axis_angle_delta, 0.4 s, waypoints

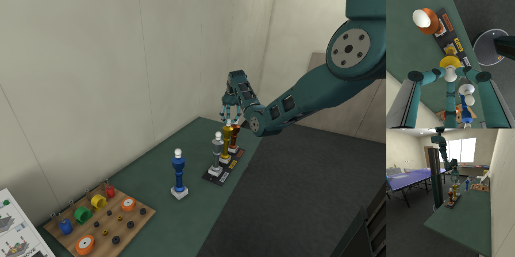R 464 -383 286, 0 0 -100, -52 86 0, 24, tips 0 -21 152, 17 10 153, -18 10 153. Base. Camera 159 461 697, 47 -75 -47, -85 -53 1

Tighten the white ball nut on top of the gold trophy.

position: 0.0 0.1 -0.3; rotation: 0.00 0.00 -1.00 48.1; gripper: 1.0; thumb: 0.0 0.5 0.0; index: 0.0 -0.1 0.0; middle: 0.2 -0.2 -0.1
base: 0.0 0.0 -0.1
